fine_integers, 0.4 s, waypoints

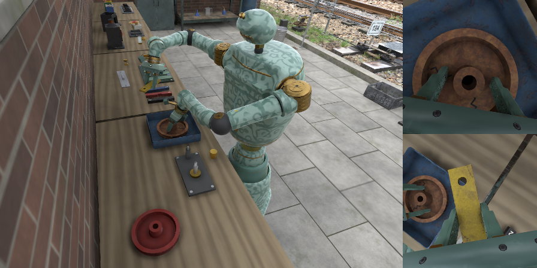R 434 -404 197, 33 22 -92, 54 -84 -1, 36. L 396 -225 33, 23 -34 -91, -82 -57 0, 72. Base. Camera 855 755 842, -43 -65 -63, -85 53 4
43413,-40359,19698,-28467,-8244,-5882,3561,39581,-22509,3282,25621,-13441,5534,7166,0,0,0

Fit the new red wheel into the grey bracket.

43427,-40363,19813,-28467,-8244,-5887,2554,39349,-21923,4904,25644,-13420,5514,7166,13,-11,3
